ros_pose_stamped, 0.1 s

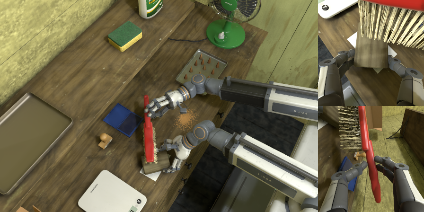R 696 146 130, 40 91 -12, 10 8 99, 16, tips 0 -17 144, 12 15 146, -12 18 147. L 561 242 24, 39 44 -81, 75 -66 1, 69, tips 0 44 145, 12 -42 146, -12 -42 146. Camera 349 617 1171, 28 -43 -86, -83 -55 1
right_pose: {position: {x: 0.6960, y: 0.1459, z: 0.1305}, orientation: {x: 0.178, y: 0.726, z: 0.654, w: 0.118}}
right_gripper: {position: 0.0161}
right_thumb: {thumb_x: 0.0000, thumb_y: -0.0167, thumb_z: 0.1439}
right_index: {index_x: 0.0115, index_y: 0.0148, index_z: 0.1461}
right_middle: {middle_x: -0.0115, middle_y: 0.0182, middle_z: 0.1470}
left_pose: {position: {x: 0.5614, y: 0.2420, z: 0.0237}, orientation: {x: -0.865, y: -0.394, z: -0.283, w: 0.125}}
left_gripper: {position: 0.0685}
left_thumb: {thumb_x: 0.0000, thumb_y: 0.0438, thumb_z: 0.1451}
left_index: {index_x: 0.0115, index_y: -0.0418, index_z: 0.1465}
left_middle: {middle_x: -0.0115, middle_y: -0.0420, middle_z: 0.1464}

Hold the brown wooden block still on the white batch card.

right_pose: {position: {x: 0.6827, y: 0.1744, z: 0.1302}, orientation: {x: 0.127, y: 0.730, z: 0.668, w: 0.072}}
right_gripper: {position: 0.0015}
right_thumb: {thumb_x: 0.0000, thumb_y: 0.0083, thumb_z: 0.1318}
right_index: {index_x: 0.0115, index_y: -0.0063, index_z: 0.1361}
right_middle: {middle_x: -0.0115, middle_y: -0.0057, middle_z: 0.1359}
left_pose: {position: {x: 0.5613, y: 0.2419, z: 0.0241}, orientation: {x: -0.865, y: -0.394, z: -0.283, w: 0.125}}
left_gripper: {position: 0.0535}
left_thumb: {thumb_x: 0.0000, thumb_y: 0.0104, thumb_z: 0.1374}
left_index: {index_x: 0.0115, index_y: -0.0167, index_z: 0.1415}
left_middle: {middle_x: -0.0115, middle_y: -0.0149, middle_z: 0.1414}
